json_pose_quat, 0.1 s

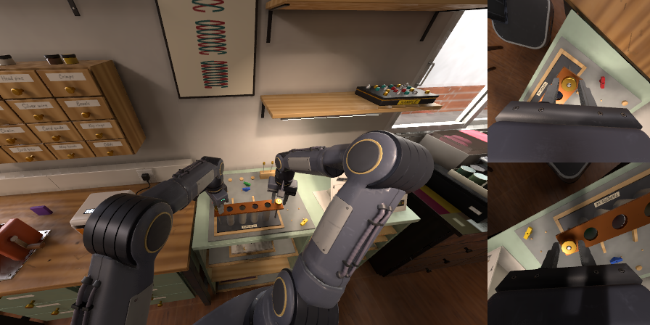R 369 -396 152, 0 0 -100, 66 75 0, 37. L 466 -150 153, 0 0 -100, 99 16 0, 37. Base. Camera 48 -44 739, 68 -37 -63, -48 -88 0
{"right": {"position": [0.369, -0.396, 0.152], "rotation": [0.000, -0.355, -0.935, -0.001], "gripper": 0.037}, "left": {"position": [0.466, -0.150, 0.153], "rotation": [0.001, -0.647, -0.762, 0.002], "gripper": 0.037}, "base": [0.000, 0.000, 0.000]}

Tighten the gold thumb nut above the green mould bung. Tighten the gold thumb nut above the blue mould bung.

{"right": {"position": [0.370, -0.395, 0.151], "rotation": [0.001, -0.309, -0.951, -0.001], "gripper": 0.024}, "left": {"position": [0.467, -0.149, 0.152], "rotation": [0.002, -0.610, -0.792, 0.002], "gripper": 0.024}}
